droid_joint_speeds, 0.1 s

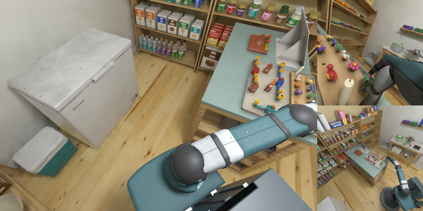R joints 100 71 53 4 26, -60 -811 59, 21 -34 -92, -51 -83 19, 15, tips 15 24 125, 15 66 126, 6 43 74. Torso joints 687. Base. Head -29 54. Camera 4 138 768, 51 -28 -81, -48 -88 0

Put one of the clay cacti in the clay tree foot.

[0.00, -0.03, 0.02, 0.01, 0.00, 1.00, 0.005, 0.021, -0.004, 0.005, -0.017, -0.005, 0.000, 0.000, -0.016, 0.000, 0.000, 0.000, 0.00, 0.00, 0.00]
